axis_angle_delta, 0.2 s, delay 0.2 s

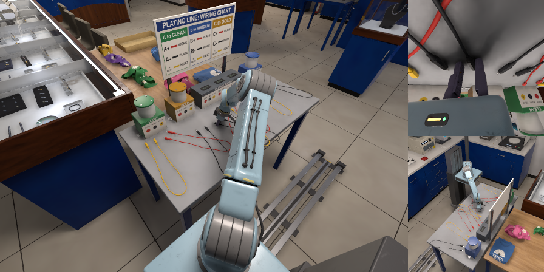R 526 -422 16, 24 12 -96, -45 89 0, 23. Base. Camera 1 132 714, 52 -45 -73, -65 -76 0

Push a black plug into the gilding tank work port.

position: 0.0 0.1 -0.1; rotation: -0.66 -0.75 0.01 0.5; gripper: 0.0
